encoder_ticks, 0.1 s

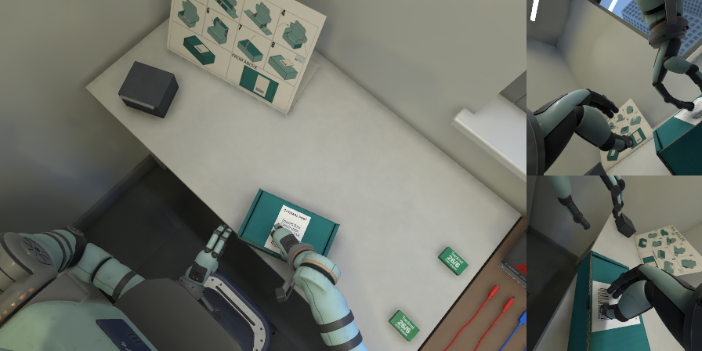R joints 38 31 -53 106 70 -71 12, 384 -2 87, 1 1 -100, 31 95 2, 20, tips 13 23 104, 18 55 105, 3 56 105. L joints 4 24 -76 114 50 116 -127, 298 98 135, 84 20 -50, -47 -19 -86, 45, tips 13 -11 105, 18 -68 106, 4 -68 105. Torso joints 311. Base. Camera 262 -49 1058, 21 19 -96, 69 -73 1
2483,2402,1441,3254,2845,1245,2188,20,13,23,104,18,55,105,3,56,105,2095,2318,1184,3348,2622,3370,606,45,13,-11,105,18,-68,106,4,-68,105,311,0,0,2048

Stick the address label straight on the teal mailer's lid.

2473,2398,1436,3237,2836,1263,2168,20,13,23,104,18,56,105,3,56,105,2090,2323,1188,3351,2616,3370,606,45,13,-10,105,18,-68,106,4,-68,105,311,0,0,2048
